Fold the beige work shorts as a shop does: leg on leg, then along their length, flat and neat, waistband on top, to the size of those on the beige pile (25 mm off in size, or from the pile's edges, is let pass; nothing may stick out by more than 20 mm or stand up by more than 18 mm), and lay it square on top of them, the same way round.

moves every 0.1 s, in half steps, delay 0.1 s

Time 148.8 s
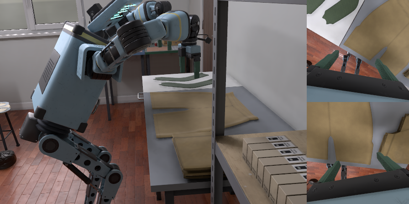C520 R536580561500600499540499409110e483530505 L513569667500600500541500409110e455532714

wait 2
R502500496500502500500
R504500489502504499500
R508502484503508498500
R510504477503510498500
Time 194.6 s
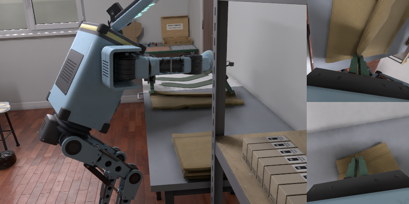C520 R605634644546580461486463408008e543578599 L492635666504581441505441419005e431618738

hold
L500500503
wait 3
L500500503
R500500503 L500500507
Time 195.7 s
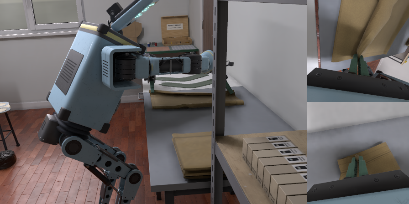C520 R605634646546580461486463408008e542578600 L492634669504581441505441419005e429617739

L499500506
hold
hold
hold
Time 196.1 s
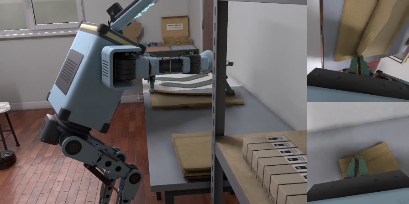C520 R605634646546580461486463408008e542578601 L492634671504581441505441419005e428617740

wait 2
R500498503503498500509 L500500503507500500510
R499498506506496501518 L500500507516500501519
R499498508507496500500 L500500510518500501500
R498498511507496500511 L500500510518500501509
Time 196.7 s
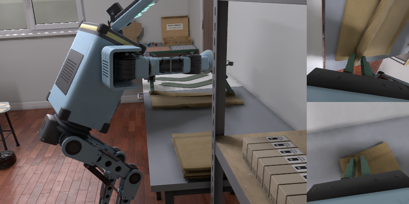C520 R605634647547580463487465407023e543578600 L492634671504584446505446416024e430616740

R500498513507496500500 L498500511518500501500
R498498511509496498509e507490490 L500500513518500501510
R498498511510496500500 L500500513518500501500
R498498511508496501509 L500498513518500501509
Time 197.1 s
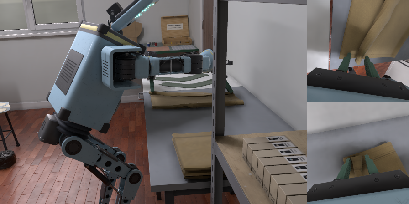C520 R604633649549582469490471405043e544577598 L492634674503591458506458410043e434613741

R498498514507494500500 L498498514518500501500
R498498514507494500506 L498500514517500502506e519480505
R499496516507496500500 L498500514517500502500e517474510
R499496516507498500500 L499498516514500502500e511472512
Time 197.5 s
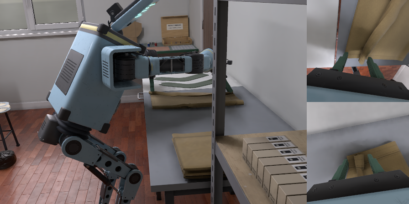C520 R604633652550583475493476403058e545576596 L492634676503595469506469405058e437610741

R499498518506498498500 L499498518508500501500e502482509
R499500518503496498500 L499500521506500501500
R497498520503496498500 L499498521
R497496522505498496505 L499496521504500499503
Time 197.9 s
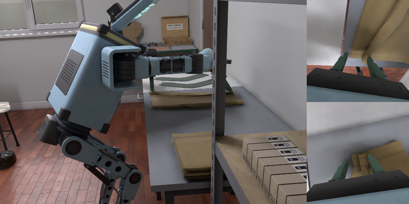C520 R604632656551584481495481402058e544576597 L492634681501597478506478403058e438606743

R497496522505498496500 L499498521
R496498521503498498500 L499498521504500502500e492478513
R496496518503498498500 L499496521504500502500e494480512
R498496517503498498500 L499494518504500499500
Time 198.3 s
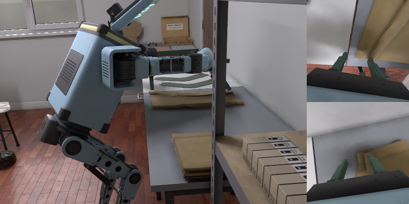C520 R603632660553583484496483401063e543576599 L491633685501598480506480402061e436603745

R497492512503498498500 L498492514
R496488511503498498503 L500488513503500500504
R496484508502498496500 L500484513e499480508
R493482508502498496500 L498480511500500500497e496474511
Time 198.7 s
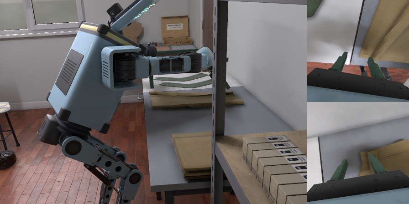C520 R603630663555582487497486401063e543576600 L491632689501598483506483402065e435601747

R492476506502500496496 L498476511e495468514
R491472504502500496500 L499472508
R491470504503498498500 L499468508
R491470502503498498500 L498468507
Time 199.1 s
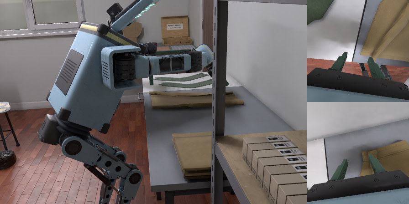C520 R601625665558581488498487401062e543573599 L491626691501598483506483402062e435595749

R494482499 L498480504
R498494501
hold
hold
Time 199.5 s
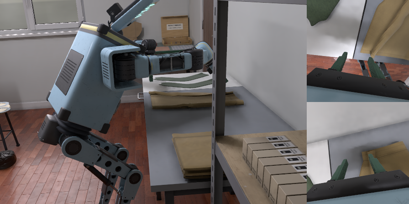C520 R600621665559580490498489401062e544572598 L490622692501598483506483402062e435593750

B500500499
B503501492
B508504478
B514507461
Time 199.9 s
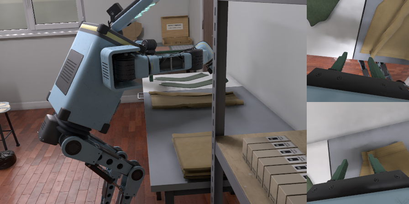C520 R601621664559580489497489401062e544572597 L491622692501598483505483402062e437593750

B519509447
B523510438
R500502500 B525511432
B525511430
